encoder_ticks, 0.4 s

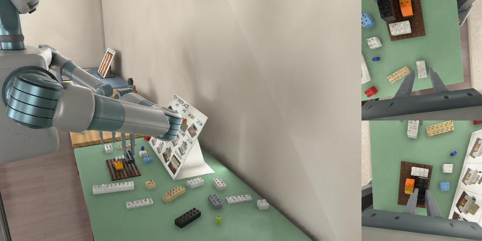R joints 67 -9 -89 89 -113 95 17, 445 203 73, 0 0 -100, 99 -17 0, 24. L joints 93 75 -123 124 72 -65 -47, 419 428 52, 0 0 -100, -98 18 0, 47. Torso joints 724. Base. Camera 19 -996 675, 47 81 -34, 86 -50 0
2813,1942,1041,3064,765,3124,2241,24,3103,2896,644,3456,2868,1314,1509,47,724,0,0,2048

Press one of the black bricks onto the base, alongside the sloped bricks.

2789,1944,1016,3045,741,3096,2230,0,3103,2896,644,3456,2868,1314,1509,47,724,0,0,2048
